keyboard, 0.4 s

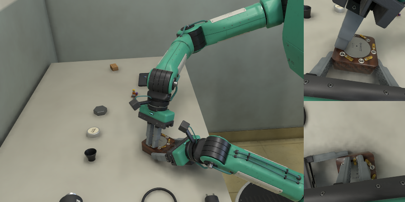R -28 622 797, -18 96 -20, -74 0 68, 15. L 12 654 800, -67 42 62, 68 0 74, 85. Camera 672, -2 50 86, 100 5 0

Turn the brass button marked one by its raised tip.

R> r15 z5 L> z25
